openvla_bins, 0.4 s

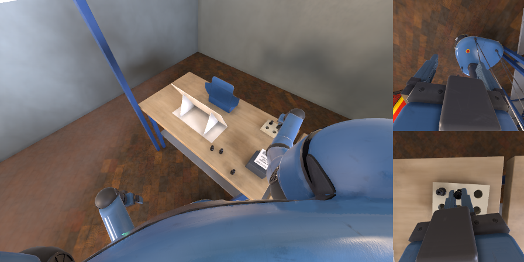R 599 -52 944, 25 15 96, 85 44 -29, 17. L -340 380 697, 0 56 83, 96 -24 16, 94. Base. Head -17 56. Camera 839, 0 -56 -83

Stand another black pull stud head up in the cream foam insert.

128 130 131 128 128 128 0 128 128 128 128 128 128 255 128 128 128 128 128
